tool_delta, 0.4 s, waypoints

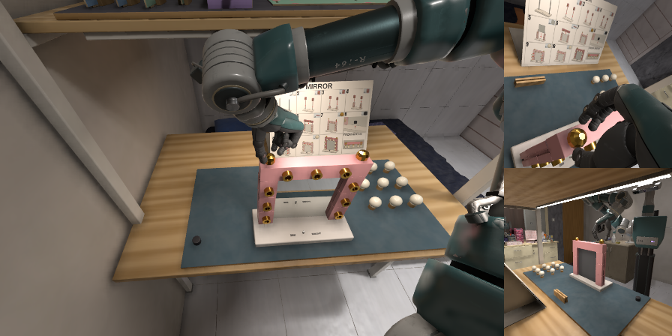R 40 289 337, 0 100 0, 71 0 70, 29, tips 14 25 124, 24 69 125, 6 69 125, -10 42 57, -22 41 51. Base. Head -17 45. Camera 592, 0 71 71, 100 0 0

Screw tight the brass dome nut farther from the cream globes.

R499501500500500404503t500498500i500501500m500501500r500499509l501499507 B500499500
